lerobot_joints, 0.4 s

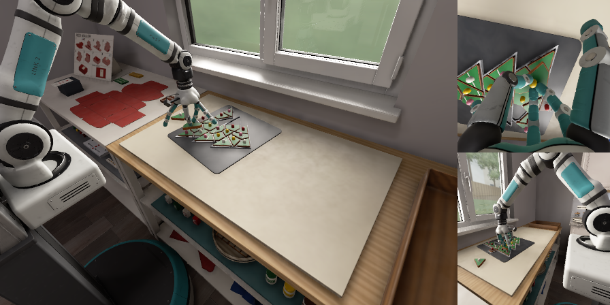R joints -1 32 101 -3 50 -35, 585 -5 86, -7 -5 -100, 79 61 -8, 9, tips 0 -16 147, 102 -34 137, 6 9 147, -7 9 146, -107 -34 134. Torso joints 624. Base. Camera 50 -716 613, 56 53 -63, 64 -76 -7
{"j1.pos": -0.7, "j2.pos": 32.3, "j3.pos": 101.4, "j4.pos": -3.4, "j5.pos": 50.2, "j6.pos": -34.5, "grip.pos": 6, "thumb_x.pos": 0.0, "thumb_y.pos": -15.6, "thumb_z.pos": 146.5, "index_x.pos": 101.9, "index_y.pos": -33.7, "index_z.pos": 137.2, "middle_x.pos": 6.5, "middle_y.pos": 9.1, "middle_z.pos": 146.7, "ring_x.pos": -7.1, "ring_y.pos": 8.9, "ring_z.pos": 146.4, "little_x.pos": -107.3, "little_y.pos": -34.4, "little_z.pos": 134.4, "t1.pos": 623.7, "forward.pos": 0.0, "left.pos": 0.0, "turn_left.pos": 0.0}

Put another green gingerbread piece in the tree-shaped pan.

{"j1.pos": 2.0, "j2.pos": 45.1, "j3.pos": 79.2, "j4.pos": -4.7, "j5.pos": 57.5, "j6.pos": -60.5, "grip.pos": 0, "thumb_x.pos": 0.0, "thumb_y.pos": -12.7, "thumb_z.pos": 145.0, "index_x.pos": 101.5, "index_y.pos": -33.6, "index_z.pos": 137.5, "middle_x.pos": 4.6, "middle_y.pos": 6.6, "middle_z.pos": 145.2, "ring_x.pos": -4.9, "ring_y.pos": 6.2, "ring_z.pos": 144.6, "little_x.pos": -107.3, "little_y.pos": -34.4, "little_z.pos": 134.6, "t1.pos": 623.7, "forward.pos": 0.0, "left.pos": -0.1, "turn_left.pos": 0.0}
